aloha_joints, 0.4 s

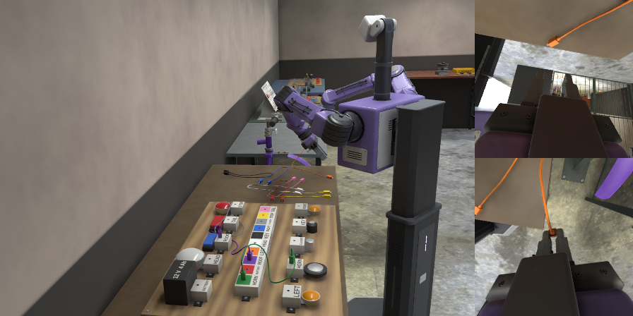R joints 124 46 41 92 -42 -76 -9, 554 -287 143, 4 7 -100, 87 -50 0, 12. L joints 110 -3 47 73 12 -71 93, 422 -112 112, -48 -40 -78, 64 -77 0, 35. Torso joints 745. Base. Camera -915 1513 749, 74 -61 -29, -64 -77 -4
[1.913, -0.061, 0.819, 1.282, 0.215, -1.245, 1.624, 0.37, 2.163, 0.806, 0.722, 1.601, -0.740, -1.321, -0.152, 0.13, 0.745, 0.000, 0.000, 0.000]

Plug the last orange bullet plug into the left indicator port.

[1.602, -0.293, 0.806, 0.816, 0.243, -1.694, 1.488, 0.37, 2.164, 0.806, 0.722, 1.601, -0.740, -1.321, -0.152, 0.00, 0.745, 0.000, 0.000, 0.000]
